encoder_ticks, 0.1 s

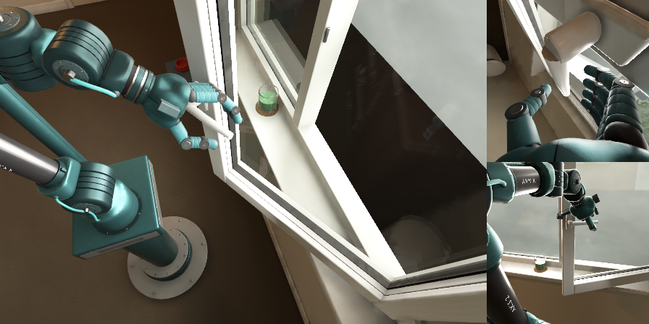R joints 13 -24 118 8 35 -37, 404 -128 445, 72 -28 -63, 69 39 61, 54, tips 0 -39 144, 35 33 147, 12 33 147, -12 34 147, -35 33 147. Camera 352 -446 851, 15 48 -86, 95 -32 -1
2195,1780,3389,2136,2448,1631,54,0,-39,144,35,33,147,12,33,147,-12,34,147,-35,33,147

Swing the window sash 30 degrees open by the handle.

2198,1736,3374,2137,2507,1614,68,0,-45,144,35,52,145,12,41,146,-12,41,147,-35,41,147
